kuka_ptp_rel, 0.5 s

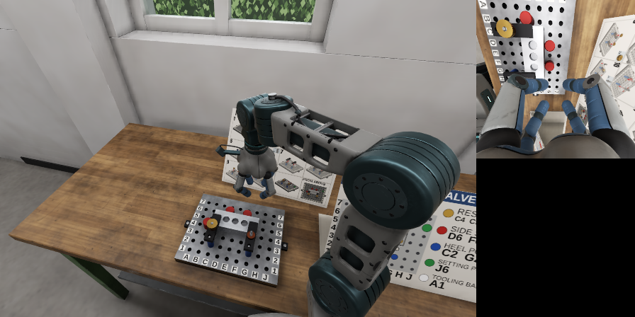R joints -4 -47 -1 108 12 74 82, 443 234 1041, 3 -5 -100, 74 -66 6, 44, tips 0 -31 157, 31 0 157, 0 31 158, -32 0 157. Torso joints 576. Base. Head 14 43. Camera 20 184 1553, 71 18 -68, 25 -97 0

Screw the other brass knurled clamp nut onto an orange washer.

PTP_REL {A1 11.59, A2 4.56, A3 1.77, A4 -3.85, A5 3.05, A6 1.07, A7 -31.66}
GRIP(43.4)
